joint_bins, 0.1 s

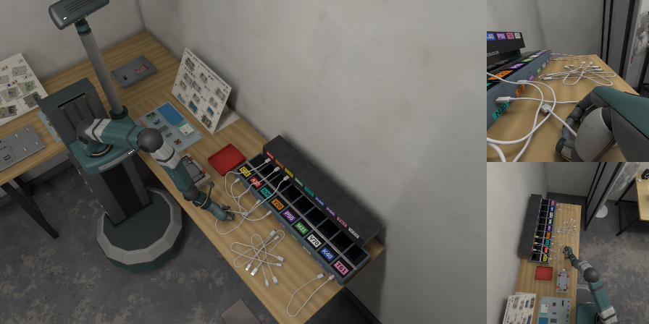R joints -28 68 97 -41 60, 615 338 -1, 19 69 -70, 96 -27 0, 0, tips 18 37 106, 20 47 107, 6 44 64. Torso joints 711. Base. Camera 1367 -139 1703, -46 34 -82, 63 78 -3

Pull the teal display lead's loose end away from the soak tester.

130 123 133 131 124 0 128 128 128 128 129 128 128 128 128 128 128 128 128
